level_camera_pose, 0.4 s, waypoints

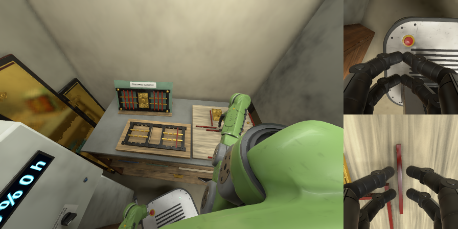R 350 664 429, 0 100 0, -12 0 -99, 15, tips 18 -15 147, 18 15 147, -18 16 146, -18 -15 147. L -194 1006 -19, 0 100 0, 92 0 38, 0, tips 18 9 146, 18 -4 146, -18 -6 146, -18 7 146. Base. Head -22 50. Camera 1498, 0 77 64, 100 0 0
R587666357500600500488500401015t500500500i500500500m500500500r500500500 L451751245500600500592500538000t500500500i500500500m500500500r500500500 B500500500 E500500

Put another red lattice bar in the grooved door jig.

R588675357500600500488500401015t500501500i500499500m500499500r500501500 Lt500497499i500504498m500504499r500497498
